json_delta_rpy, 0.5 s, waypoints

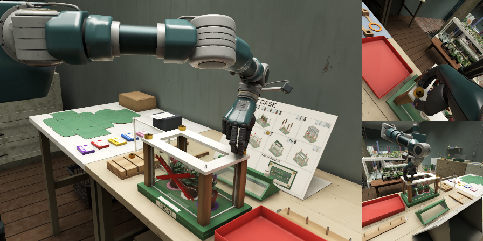R 535 -304 217, 1 0 -100, -95 -33 -1, 31, tips 15 24 124, 23 70 125, 7 69 125, -10 39 65, -21 39 59. Base. Camera -129 -849 565, 60 74 -30, 78 -63 1

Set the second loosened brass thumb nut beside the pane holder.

{"arm": {"position": {"x": 0.0, "y": 0.0, "z": -2.0}, "rotation": {"roll": 0.4, "pitch": 0.5, "yaw": -65.3}, "thumb": {"thumb_x": 0.1, "thumb_y": -0.7, "thumb_z": 0.0}, "index": {"index_x": 0.0, "index_y": 0.1, "index_z": 0.0}, "middle": {"middle_x": 0.0, "middle_y": -0.3, "middle_z": -0.1}, "ring": {"ring_x": 0.0, "ring_y": 1.0, "ring_z": 0.3}, "little": {"little_x": 0.2, "little_y": 0.1, "little_z": 0.4}}, "base": {"forward": -0.2, "left": 0.1, "turn_left": 0.0}}
